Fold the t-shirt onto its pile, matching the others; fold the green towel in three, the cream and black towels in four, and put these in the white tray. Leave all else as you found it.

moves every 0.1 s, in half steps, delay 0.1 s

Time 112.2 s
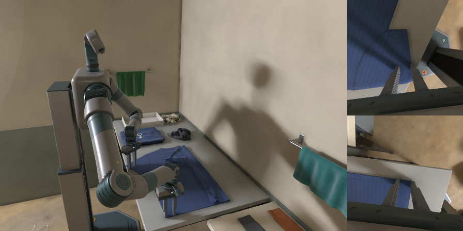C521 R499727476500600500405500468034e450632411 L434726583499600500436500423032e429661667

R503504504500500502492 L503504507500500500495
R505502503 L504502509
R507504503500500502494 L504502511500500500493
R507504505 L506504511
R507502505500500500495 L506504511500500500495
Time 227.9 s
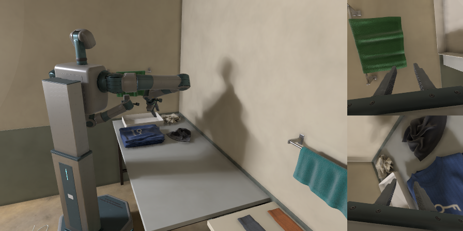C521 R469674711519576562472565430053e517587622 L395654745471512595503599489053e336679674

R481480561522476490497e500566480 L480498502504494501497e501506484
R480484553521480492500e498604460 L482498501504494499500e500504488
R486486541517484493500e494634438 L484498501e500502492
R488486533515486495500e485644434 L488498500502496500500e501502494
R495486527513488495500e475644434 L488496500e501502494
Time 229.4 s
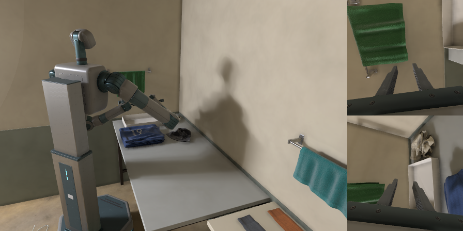C521 R459665741496542591498591458047e498647604 L386654747466506594502600495047e333682667

R452470580535476503500e444552537 L474498505504500501500
R453472576533478504500e445546543 L474500505504500501500
R455472572529480503500e452534548 L476500505504500501500
R456474567527482503500e461522550 L477500506504500501500
R457476563525482501497e472506554 L479500506504500501497
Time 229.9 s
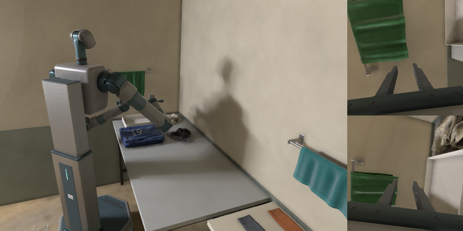C521 R450660757480521596501598479047e487657611 L382654748466503594501600497047e328683665

R460478559523484502500e484494554 L481500506502500502497
R461478554523484502500e494482556 L480500504502500502500
R463480550521486502500e505472558 L482500503
R464480548519488503500 L482500503502500500500
R472484536515490501500 L486498503
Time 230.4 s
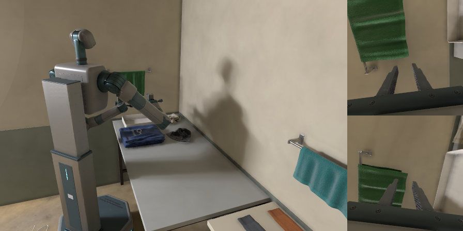C521 R441656770468504595500600496044e484655624 L378655750466501594500600499044e324684666

R482488522 L490498502502500500500
L494498499
hold
hold
hold
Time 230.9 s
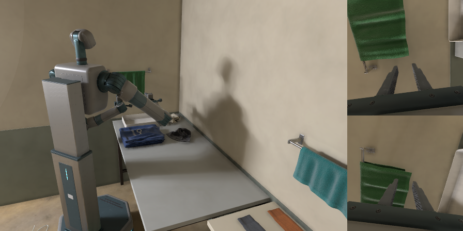C521 R439654773466500594500600500044e485652628 L377655750466500594500600500044e323684666

hold
R496500501 L498498502
R494500503 L499498504
R493500507502500500500 L500498508
R492500510 L498500513
R489500514 L499500518502498502500
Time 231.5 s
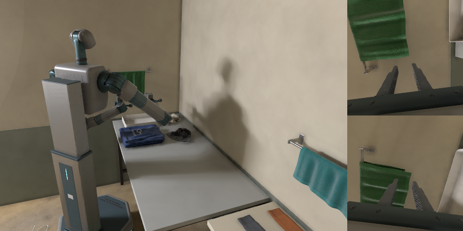C521 R439655774466500594500600500044e485652628 L377655751466500594500600500044e323684666

R487502517502500500497 L500500522502498502497
R484502523 L499500529
R483504528502500502500 L500500535502500500500
R480504534502500502500 L500500543
R477506539504500501497 L499500549504500501497
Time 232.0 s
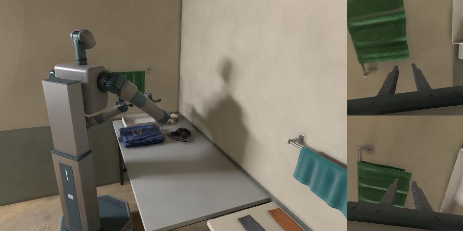C521 R436656779465498594499600502041e482651634 L378655757465498594499600501041e324683670

R476504547 L496498554
R473506552504500501500 L493500558504500501500
R472502556504500501500 L489500561504500501500e492484544
R470502559504500501500 L484498566504500501500
R471500561 L480496567504500501500
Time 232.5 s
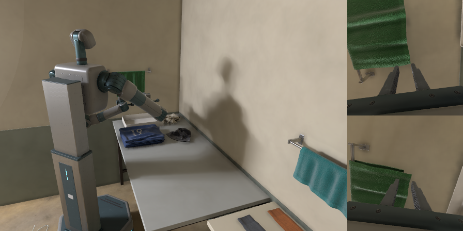C521 R432657788465495594498600505038e478649642 L377655768465495593499600504038e324681676

R471500563502500500497 L478496567
R471498563502500500497 L478496563502502502500
R475498560 L477496561502502502500
R476498555 L478498557
R479496551 L480496553
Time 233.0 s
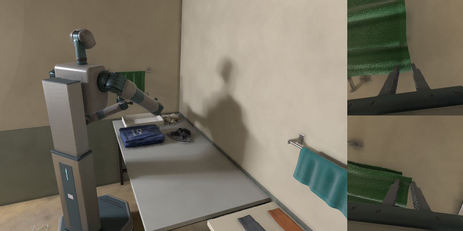C521 R426658802465493593498600506035e468642658 L372655783465493593497600507038e320678685

R480498547 L482498546500500500497
R483496540 L483498540
R486496533 L486496533
R487498527 L487496527
R492496520 L490498522
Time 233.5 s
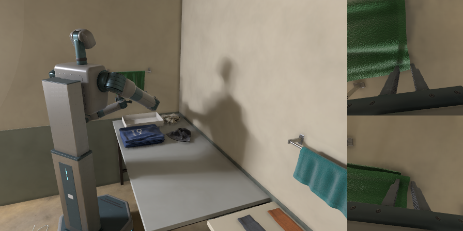C521 R423658810465493593498600506035e462637666 L370655790465493593497600507035e319676689

R493496516 L493498516
R494496509 L494498511
R495496507 L495498507
R496498503 L497498505
hold
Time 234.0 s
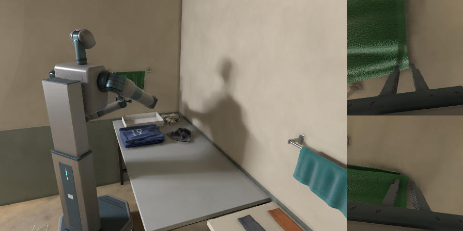C521 R422658814465493594498600506035e458635670 L368655794465493593497600507035e318675690

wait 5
R499496494 L501496496
hold
hold
hold
hold
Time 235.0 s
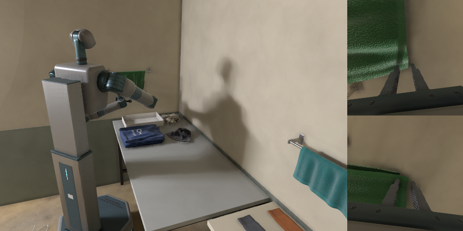C521 R422658814465494594498600506035e458635670 L368655794465493593497600507035e318675691

hold
R498498498 L498498500
L496498503
R496496501502500502500 L497496505
R496496501 L497496507
R494496501 L497496507
R496496503500500500500 L497498505
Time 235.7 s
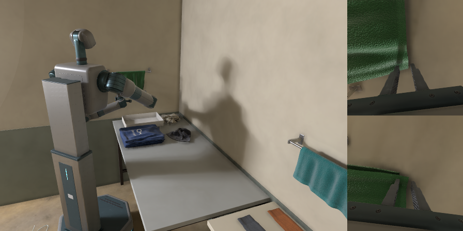C521 R422658814465493594498600507035e457635671 L368655795465493593497600507035e318675691

L497498505
R498496500 L497498505
R498496500 L497496505
R498496500 L497496505
R496498503 L497498505
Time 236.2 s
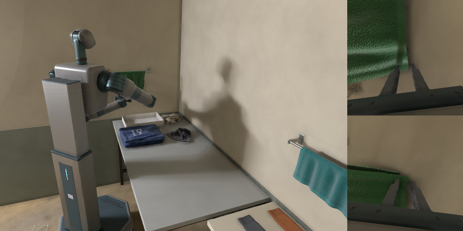C521 R421657815465493593498600507035e456634672 L367655796465493593497600507035e318674692

L497498505
R496496501 L497498505
R496496501 L497496505
R496496501 L497496505
R496496501500500500495 L497496505500500500495
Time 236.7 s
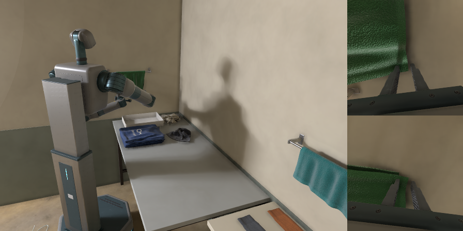C521 R421658816465493593498600507035e454633673 L367655798465493593497600507035e318674693

R498492500 L497494505
R498490500500500500493 L497492505500500500493
R500488498 L496490503
R500488498500500500490 L496490503500500500490
R500488498500500500490 L496488501500500500490
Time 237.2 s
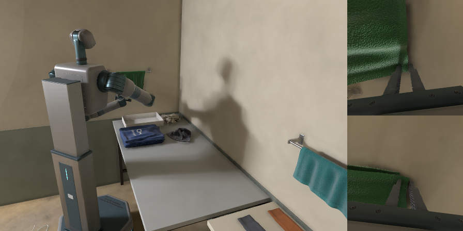C521 R421657817465493593498600507025e453632674 L367654799465493594497600507024e318674693

R498488498500500500496 L496490501500500500495
R496488499 L496490503
R496488501500500500496 L496490503500500500497
R496488501 L496488503
R498488500500500500495 L494490503
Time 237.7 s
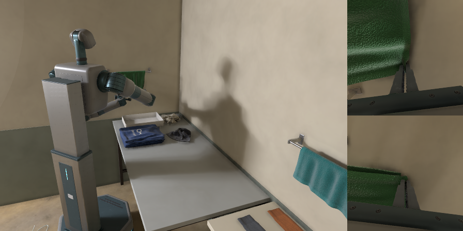C521 R421655817465493593498600507004e454631674 L367652798466492594497600507006e318673694

R498490498 L494490503
R498492498
R496494499
hold
hold
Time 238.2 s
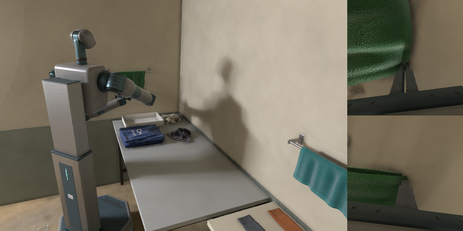C521 R421653818465493593498600507000e455631674 L367651798466493594497600507006e317673694

hold
R497496494
R497496493500500500510
R498498490500500500507
R498498490500500500504
R500502490
R500502492500500500513 L494496503500498500500
